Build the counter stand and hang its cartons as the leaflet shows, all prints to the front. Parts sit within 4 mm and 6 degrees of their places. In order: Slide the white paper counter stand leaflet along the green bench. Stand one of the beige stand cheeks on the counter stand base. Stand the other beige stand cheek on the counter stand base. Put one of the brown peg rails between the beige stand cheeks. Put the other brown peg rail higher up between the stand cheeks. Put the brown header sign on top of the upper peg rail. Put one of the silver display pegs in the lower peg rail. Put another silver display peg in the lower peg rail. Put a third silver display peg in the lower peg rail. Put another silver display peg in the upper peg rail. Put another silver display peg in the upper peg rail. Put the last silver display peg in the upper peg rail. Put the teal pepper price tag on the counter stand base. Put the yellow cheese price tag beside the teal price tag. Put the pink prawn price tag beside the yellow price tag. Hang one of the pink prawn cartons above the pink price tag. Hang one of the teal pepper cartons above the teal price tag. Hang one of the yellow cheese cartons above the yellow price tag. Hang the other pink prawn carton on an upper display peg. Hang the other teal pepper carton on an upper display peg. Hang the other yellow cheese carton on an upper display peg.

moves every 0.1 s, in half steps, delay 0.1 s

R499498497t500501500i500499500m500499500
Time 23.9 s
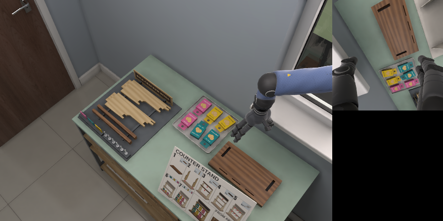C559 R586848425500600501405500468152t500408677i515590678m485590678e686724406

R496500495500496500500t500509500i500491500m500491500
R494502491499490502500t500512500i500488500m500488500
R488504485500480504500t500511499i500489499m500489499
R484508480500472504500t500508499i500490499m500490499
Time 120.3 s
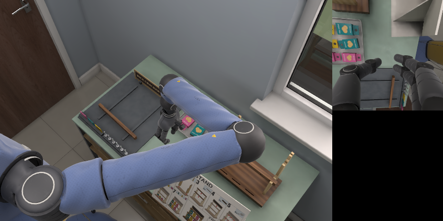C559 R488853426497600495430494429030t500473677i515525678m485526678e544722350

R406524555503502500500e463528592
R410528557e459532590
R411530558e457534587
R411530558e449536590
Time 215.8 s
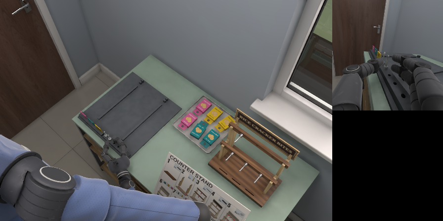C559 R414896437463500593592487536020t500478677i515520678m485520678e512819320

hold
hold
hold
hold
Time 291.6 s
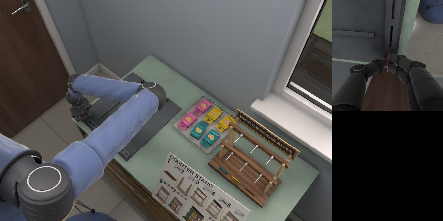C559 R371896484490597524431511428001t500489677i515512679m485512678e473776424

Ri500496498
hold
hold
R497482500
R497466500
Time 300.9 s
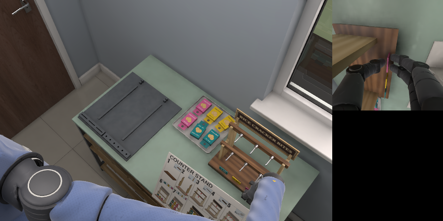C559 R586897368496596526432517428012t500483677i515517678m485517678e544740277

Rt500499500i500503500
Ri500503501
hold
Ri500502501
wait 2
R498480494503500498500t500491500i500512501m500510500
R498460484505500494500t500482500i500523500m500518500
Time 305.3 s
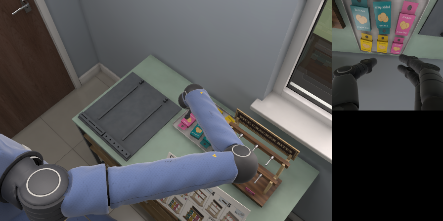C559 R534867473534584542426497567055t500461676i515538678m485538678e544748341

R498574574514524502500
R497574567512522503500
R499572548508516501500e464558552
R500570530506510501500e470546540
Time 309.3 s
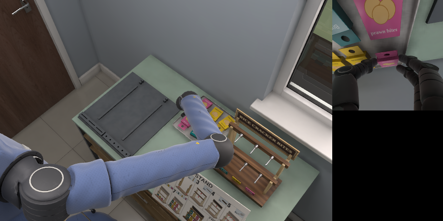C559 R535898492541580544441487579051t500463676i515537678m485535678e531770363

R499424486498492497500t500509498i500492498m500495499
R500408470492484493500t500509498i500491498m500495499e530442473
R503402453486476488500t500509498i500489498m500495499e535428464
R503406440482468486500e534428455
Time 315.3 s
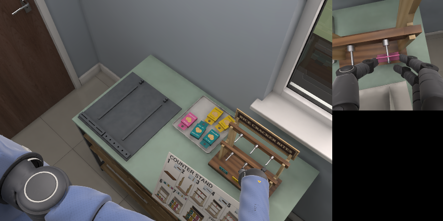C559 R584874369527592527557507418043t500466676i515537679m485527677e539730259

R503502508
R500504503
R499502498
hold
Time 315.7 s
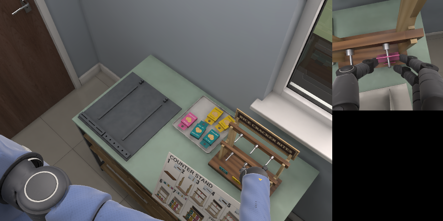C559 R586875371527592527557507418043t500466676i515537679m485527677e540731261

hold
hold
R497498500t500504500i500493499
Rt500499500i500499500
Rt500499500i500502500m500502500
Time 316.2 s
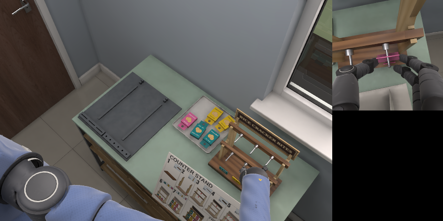C559 R586875370528592527557507418044t500466676i515537679m485527677e540731262

Rt500498500i500503500m500503500
Rt500497500i500504500m500505500
Rt500494500i500505500m500510501
Rt500495500i500503500m500510501
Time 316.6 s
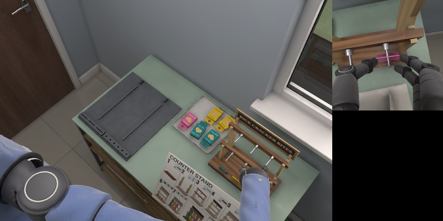C559 R586875370528592527557507418050t500463677i515540679m485529677e540731262

Ri500499499m500508501
hold
hold
R492492496
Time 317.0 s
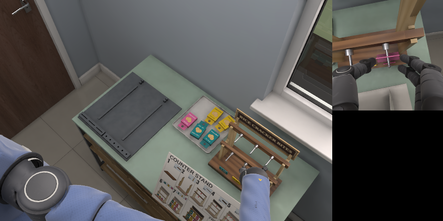C559 R586875370528592527557507418060t500458677i515541678m485539678e540731262

R486484488m500501500
R482480483
R480480483
R485484486
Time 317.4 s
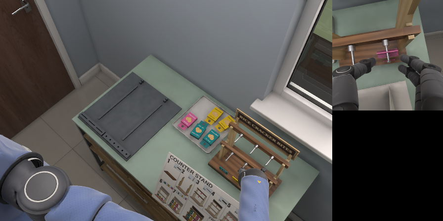C559 R583873368528592527557507418060t500458677i515541678m485540678e539730258

hold
hold
hold
hold
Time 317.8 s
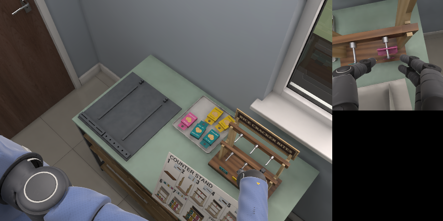C559 R582872367528592527557507418060t500458677i515541678m485540678e538730256

R492476493t500503500i500496500m500497500
R484454489501502502500t500505500i500497500
R476430488505510504500t500503500i500497500
R468418494506518505500t500505499i500496500m500496500
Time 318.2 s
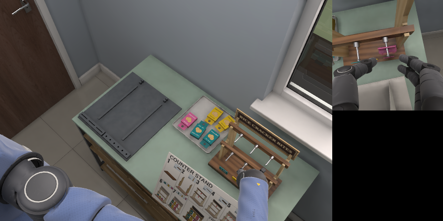C559 R581866365527592527555508417054t500461677i515539678m485538678e536729252

R464426505510528510500t500499500i500499500m500499500
R462442516514536512500t500499500
R465450521514540512500
R465450521514540512500
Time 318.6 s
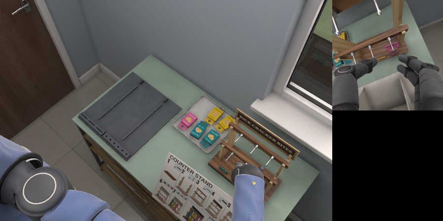C559 R574852367528592529535519408052t500462676i515537678m485537678e533727245

R464450519515540514500
R462450516515540514500
R463448517515540514500
R461448519514538512500
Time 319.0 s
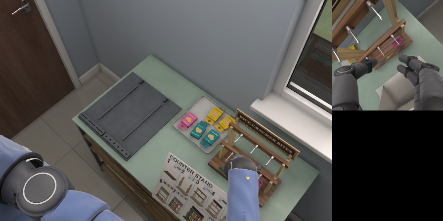C559 R567842371528591531505531405053t500462676i515537678m485537678e532727243

R463450520514538512500
R463450520514540512500
R464450519514540512500
R463450517515540514500
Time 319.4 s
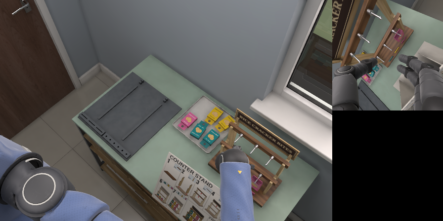C559 R559832375530589533475541412053t500462676i515537678m485537678e531726242

R464450519517540512500
R464450519514538512500
R462452523514538512500
R464454529514540512500
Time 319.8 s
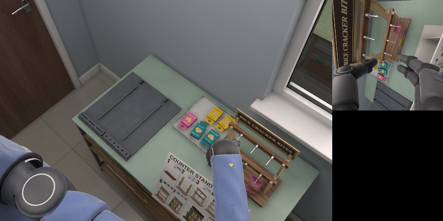C559 R552822379531588535448547429053t500462676i515537678m485537678e532725243

R467458537515540514500
R470462547515538514500
R474468556515540514500
R476474565515540514500
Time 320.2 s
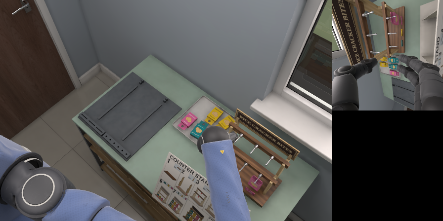C559 R547814388533587536426548453053t500462676i515537678m485537678e536724251

R480478577517538513500e529472583
R483482587517538512500e532466593
R484486606519542516500e533468612
R486494612518540514500e530480617
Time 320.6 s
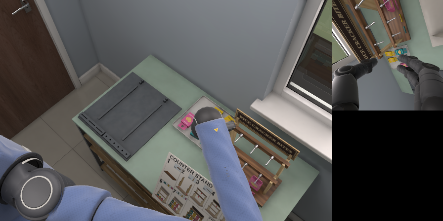C559 R543810405535586538412544481053t500462676i515537678m485537678e543720268

R488512601518538514500e521492602
R489522593518538514500
R490538580519538516500
R491552569521536515500
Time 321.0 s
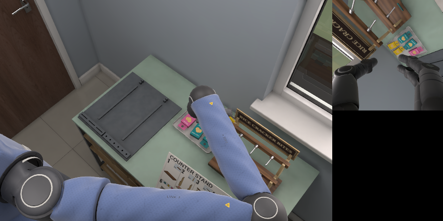C559 R542814427536585539407534512053t500462676i515537678m485537678e548717293

R493572555521536515500
R494588542519536516500e502540543
R493606528519536516500e503550530
R493618518521534515500e499558518
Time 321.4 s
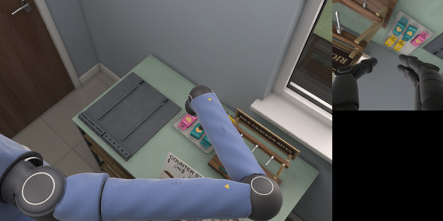C559 R542830438537584540411520541053t500462676i515537678m485537678e549723307

R494626505520534513500
R494624499520532513500
R493628498521530515500e492572503
R496626498521530515500e490570507
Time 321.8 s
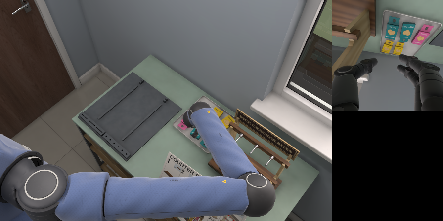C559 R541857440539582541423505563053t500462676i515537678m485537678e549735313

R496622498517528513500e489570516
R496616495516526511500e488568514
R495602496512518509500e488560514
R498586494509510506500e488550511
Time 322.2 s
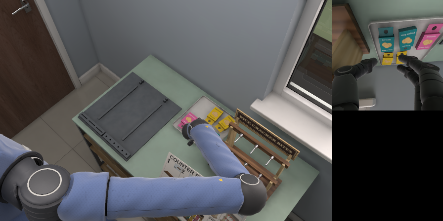C559 R541882441540581543438490578053t500462676i515537678m485537678e547749318

R496566495
R498546494503502500500
R499524496
hold
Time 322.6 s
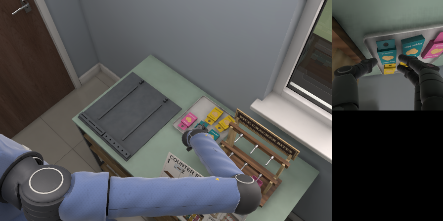C559 R541896441540581543441487580053t500462676i515537678m485537678e545757320

hold
hold
R499506498
R499514498
R499516498
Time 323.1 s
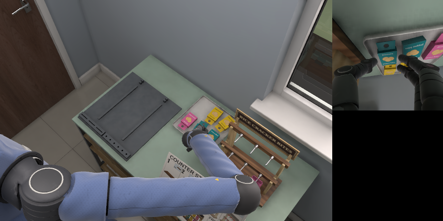C559 R541897440540580544441487579053t500462676i515537678m485537678e545758320

R499510498
R497504500
hold
hold
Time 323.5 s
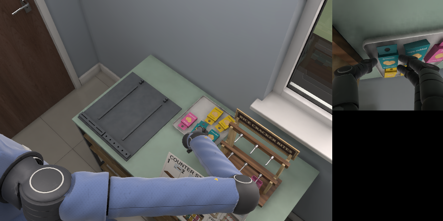C559 R541900440540581544441487579053t500462676i515537678m485537678e544760321

hold
R492496503t500497500i500503500m500503500
R489496508
R487496510i500502500
R489496508499500498500
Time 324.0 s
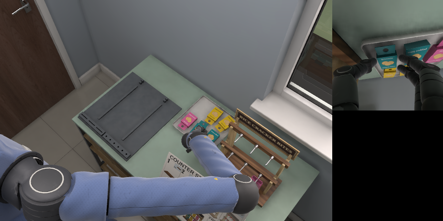C559 R540900441540580544441487579057t500460676i515539678m485539678e544761322

R491496504
hold
hold
Rt500502500i500499500m500499500
Rt500505499i500496499m500496499
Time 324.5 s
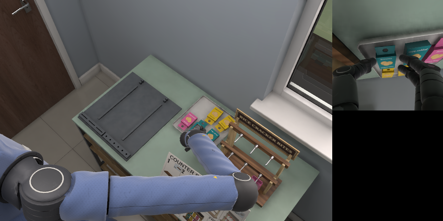C559 R539900442541580543440487579058t500459676i515539678m485539678e544761323

Rt500502500i500498500m500498500
Rt500505499i500495499m500495499
Rt500499501i500501501m500501501
hold
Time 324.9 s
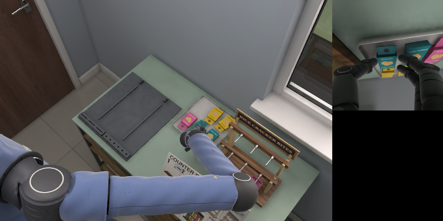C559 R539900442541581543440487579051t500463676i515536678m485536677e544761323

hold
R502496499502504499500t500499500
R505498496502508499500
R505502496501508502500e498504507
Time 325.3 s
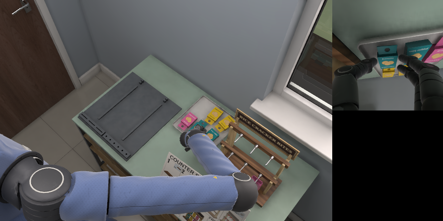C559 R539899442542580543442487580054t500461677i515538678m485538678e544761323

R502506496e499500508
R500508497500502500500e498506507
R499510498
hold
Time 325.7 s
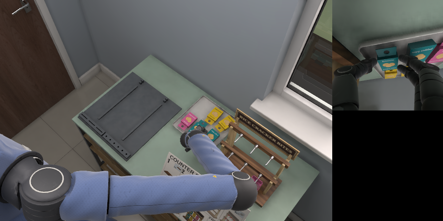C559 R540902442542580542445486582054t500461677i515538678m485538678e543762324

R497500500
hold
hold
Rt500504500i500495500m500495500
Rt500503499i500497499m500498499
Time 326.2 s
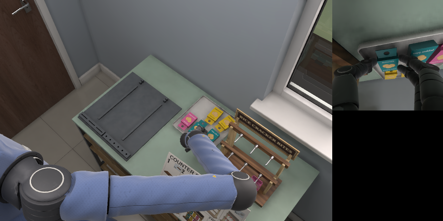C559 R540902442542580542445487582054t500461677i515538678m485538678e543763325

Rt500503499i500497499m500497499
Rt500504499i500496499m500498499
hold
Rt500503500m500499500
hold
R499496498
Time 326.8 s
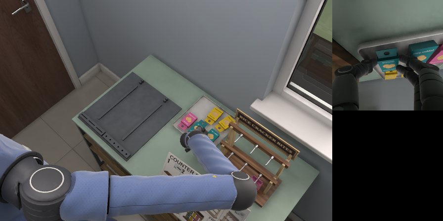C559 R540902442542580542445487582050t500463676i515537678m485534677e543763325

R500488500t500502500i500497500
R502480503
R504476505t500501500m500501501
R502478506
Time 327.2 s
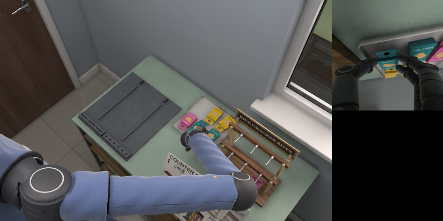C559 R541900442542580542444487582050t500463677i515537678m485533677e543762324

R501484504i500498499
hold
hold
hold
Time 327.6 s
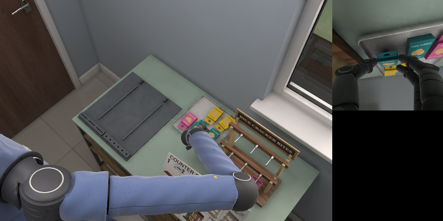C559 R541898443542580542445487582051t500463677i515537678m485535678e544761324

R497476500t500504499i500495499m500498499
R496456498499500498500t500507498i500493499m500495499
R495440496494490495500t500509498i500491499m500494499e510466490
R494442492488480491500e510460493
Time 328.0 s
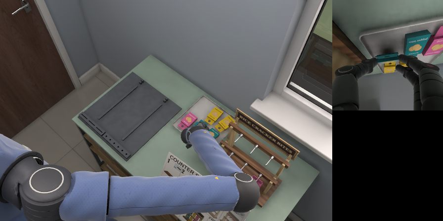C559 R541893443543580542444487582048t500464676i515537678m485532678e544759322

R492460489486472488500t500508498i500490498m500497499e506468495
R489482488482468486500t500508498i500488498m500497499e504480502
R488494487481464484500e502484509
R489492488481464484500
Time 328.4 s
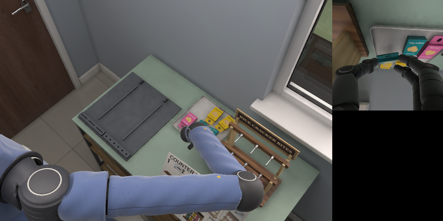C559 R539886440541581541427502568044t500465676i515537678m485527677e546752321

R489492488481466484500
R489492488481466484500
R488492487481464484500
R488492487481464484500
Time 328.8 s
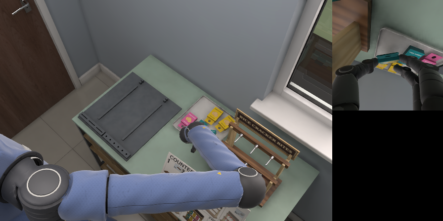C559 R538885438540582540413519546044t500465676i515537678m485527676e547748322

R489492486481466484500e503480510
R490492487481464484500e503478510
R489492486481464484500e504480505
R490490483482464486500e502478503
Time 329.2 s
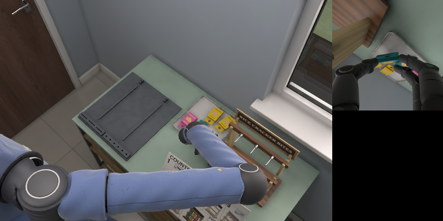C559 R536884435539584539408534518044t500465676i515537678m485527676e547744324

R491490482484464485500e503488490
R495488479484464485500e501504474
R497488475482464486500e503502468
R499486471482464486500e502490479
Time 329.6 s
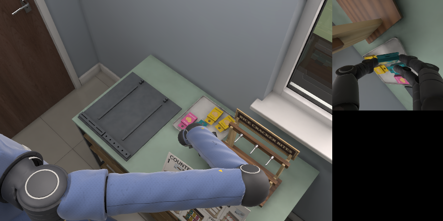C559 R534883431537584538411545489044t500465676i515537678m485527676e548741322

R499486471484464485500e503490473
R500486470484464485500e502502459
R503484468485464486500e501498454
R502484466483462488500
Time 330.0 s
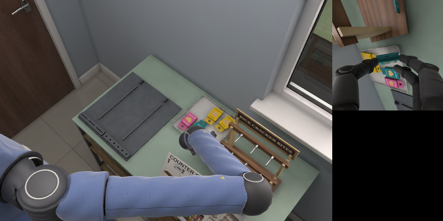C559 R535880425536585537423550460044t500465676i515537678m485527676e548740315

R505482466485462486500
R502484466485462486500e499494456
R501484464483464488500e497506450
R504484465483464488500e498498457
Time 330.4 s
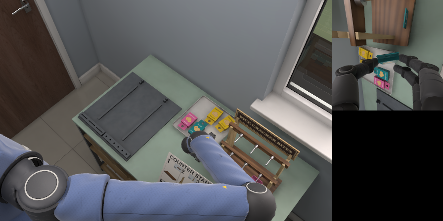C559 R536878418534586537443550435044t500465676i515537678m485527676e549737307

R505484466485462486500
R503482468484462485500
R501484464484462485500
R502484466483464487500e498496457
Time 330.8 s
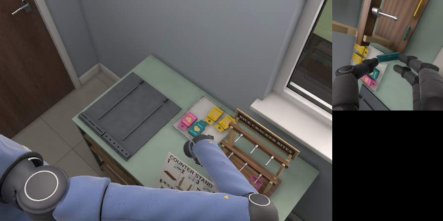C559 R537875411533587535468546417044t500465676i515537678m485527676e548735298

R502484466483464488500e497502452
R504484465485462486500
R507484465485462486500
R508482467485464486500
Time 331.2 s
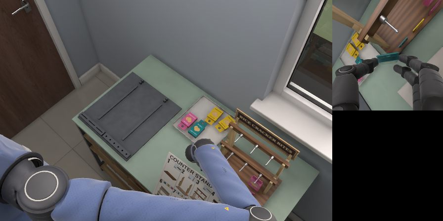C559 R538872403532588534497537407044t500465676i515537678m485527676e547735289

R509482468483464488500
R512484469483462487500
R517484470485462486500
R523484471485462486500
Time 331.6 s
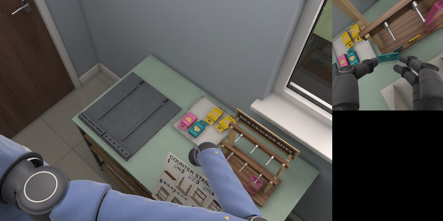C559 R541869396531589532526524406044t500465676i515537678m485527676e546732282

R529484471484462489500
R534488475484464489500
R532504486488472491500
R526522498494482495500
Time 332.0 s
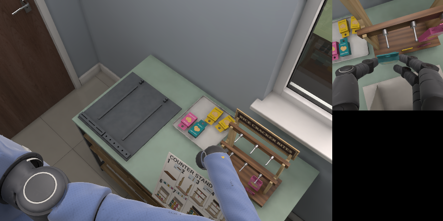C559 R548867391531590530552511415044t500465676i515537678m485527676e544730275

R518530507498492497500
R512526509e501518514
R504516505
hold
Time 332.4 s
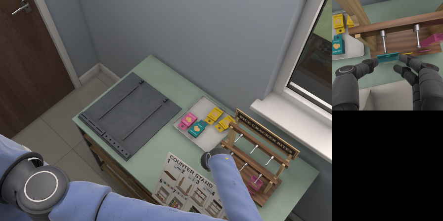C559 R552874392531590530556508418044t500465676i515537678m485527676e545732277

hold
hold
R492494503500498497500
R489494506499498496500
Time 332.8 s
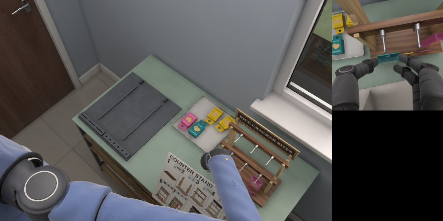C559 R552874392531590530556508418044t500465676i515537678m485527676e545733277

hold
R498496504
R504496505
R505498506
